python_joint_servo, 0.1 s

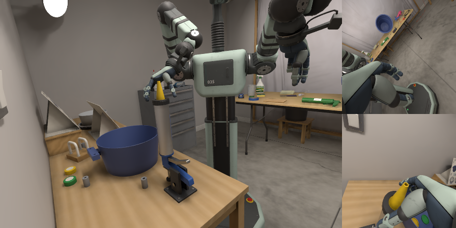R joints 154 4 38 122 64 -9 89, 496 -184 354, 48 12 -87, 24 -97 0, 81, tips 13 -11 103, 17 89 104, 4 89 105, -11 90 102. L joints 133 3 1 62 -56 -114 -150, 490 225 376, -1 -1 -100, 87 -49 0, 46, tips 13 -10 104, 20 -69 105, 5 -68 105, -8 -34 56. Torso joints 762. Base. Camera 1052 32 433, -92 -30 -24, -29 95 -10
right.servo_j([2.693, 0.062, 0.670, 2.124, 1.112, -0.159, 1.560])
right.gripper.move(0.081)
right.move_thumb(0.013, -0.011, 0.103)
right.move_index(0.017, 0.089, 0.104)
right.move_middle(0.004, 0.089, 0.105)
right.move_ring(-0.011, 0.090, 0.102)
left.servo_j([2.314, 0.045, 0.023, 1.090, -0.979, -1.989, -2.624])
left.gripper.move(0.046)
left.move_thumb(0.013, -0.010, 0.104)
left.move_index(0.020, -0.069, 0.105)
left.move_middle(0.005, -0.068, 0.105)
left.move_ring(-0.008, -0.034, 0.056)
torso.move(0.762)
base.move(0.000, 0.000, 0.000)

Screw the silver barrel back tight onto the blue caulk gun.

right.servo_j([2.785, 0.093, 0.692, 2.065, 1.144, -0.263, 1.441])
right.move_index(0.017, 0.089, 0.105)
right.move_ring(-0.011, 0.089, 0.102)
left.servo_j([2.314, 0.046, 0.024, 1.089, -0.978, -1.990, -2.625])
left.move_thumb(0.012, -0.010, 0.104)
left.move_ring(-0.008, -0.034, 0.055)
